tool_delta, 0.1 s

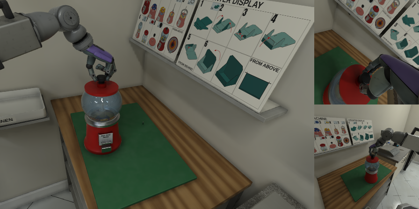R -168 320 692, -1 100 0, 86 1 50, 26, tips 14 25 122, 24 67 123, 6 67 122, -8 28 66, -17 31 57. Base. Camera 646, 6 51 86, 99 -12 0

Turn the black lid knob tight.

R499501500499500553485t503519494i499491498m499492498r500500497l500500500 B500500500
